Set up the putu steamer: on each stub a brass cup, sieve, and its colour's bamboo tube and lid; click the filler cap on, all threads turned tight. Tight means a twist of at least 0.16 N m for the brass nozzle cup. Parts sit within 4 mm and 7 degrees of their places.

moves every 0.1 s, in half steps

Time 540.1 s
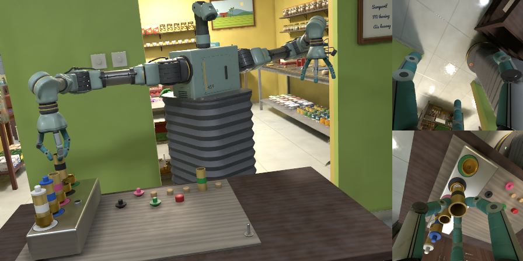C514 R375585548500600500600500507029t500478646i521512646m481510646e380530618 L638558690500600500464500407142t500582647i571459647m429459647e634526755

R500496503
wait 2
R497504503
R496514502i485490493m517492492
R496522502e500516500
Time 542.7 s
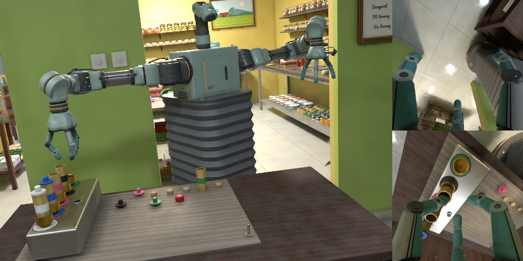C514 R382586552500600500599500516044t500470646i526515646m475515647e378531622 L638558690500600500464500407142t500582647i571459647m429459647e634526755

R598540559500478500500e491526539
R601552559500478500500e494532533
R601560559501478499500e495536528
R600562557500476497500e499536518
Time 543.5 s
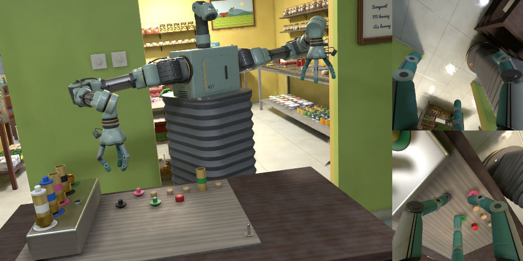C514 R417607572499600501591500542045t500470646i527515646m474515647e378542630 L638558690500600500464500407142t500582647i571459647m429459647e634526755

R585574549499478499500
R571572541499478499500
R555566532499478499500
R530552520501482499500e507498469
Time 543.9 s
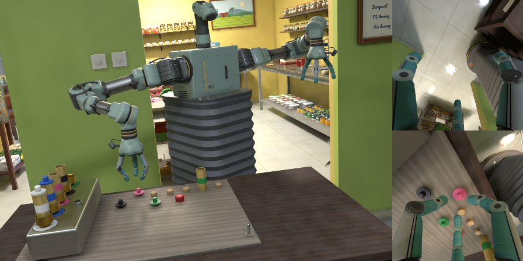C514 R431621580500600500583500555045t500470646i527515646m474515647e379546625 L638558690500600500464500407142t500582647i571459647m429459647e634526755

R515540511501488499500e503492476
R503522506
hold
hold
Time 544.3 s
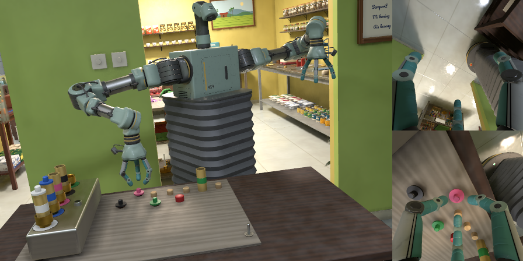C514 R432625581500600501581500559045t500470646i527515646m474515647e380545622 L638558690500600500464500407142t500582647i571459647m429459647e634526755

hold
hold
hold
R499500499
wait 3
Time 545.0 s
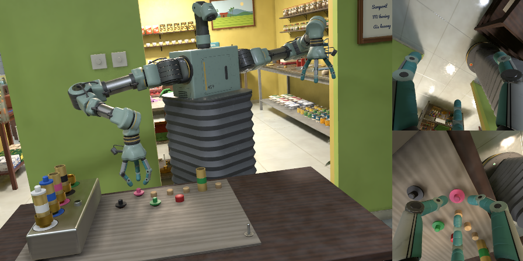C514 R432625581500600501581500559045t500470646i527515646m474515647e380545622 L638558690500600500464500407142t500582647i571459647m429459647e634526755

R497508500t500504500i497498500m503498500
R494520500t500505500i496498500m504497500e502492489
R494530500t500505500i496498500e504488481
R496532502t500505500i496498500m504498500e503480476
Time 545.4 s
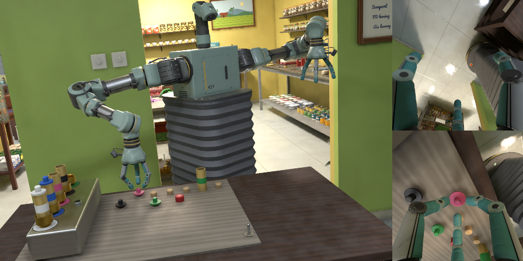C514 R432629580500600501581500559036t500475646i523513646m477513647e380544620 L638558690500600500464500407142t500582647i571459647m429459647e634526755

R497528500t500505500i496498500m504498500e506482473
R499520501t500505500i496498500m504498500e504488481
Rt500505500i496498500m504498500e504494487
Rt500505500i496498500m504497500
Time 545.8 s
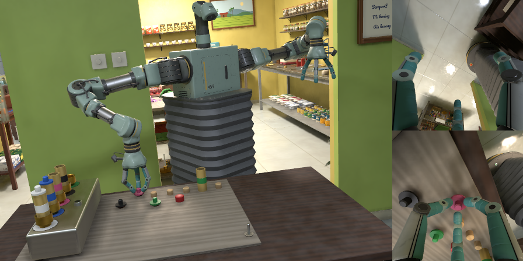C514 R432633580500600501581500559025t500481646i519511647m482511647e381542617 L638558690500600500464500407142t500582647i571459647m429459647e634526755

Rt500505500i496498500m504497500
Rt500505500i496498500m504497500
Rt500505500i496497500m505498500
Rt500505500i496497500m505498500
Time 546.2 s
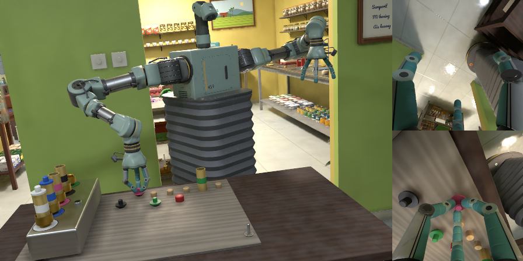C514 R432633580500600501581500559014t500487647i514508647m486508647e381542617 L638558690500600500464500407142t500582647i571459647m429459647e634526755

R499494501t500505500i496497500m505498500
R496478499500502500500t500502499i497498498m503498498e499488501
R490458493500508500500t500506496i491495495m508495495e496478507
R474434478500514500500t500509494i486493492m513492492e491474522
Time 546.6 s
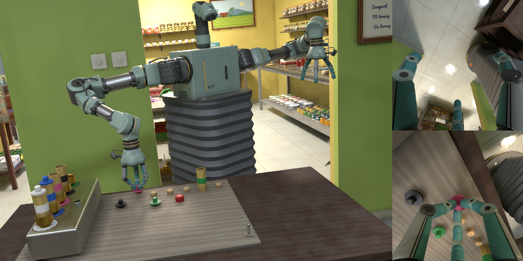C514 R431629579500600501583500556011t500489646i513507646m488507647e380540617 L638558690500600500464500407142t500582647i571459647m429459647e634526755

R455420461500522500500t500510494i486493492m513492492
R437412444500524500500
R427414435500526500500
R422416428500526500500
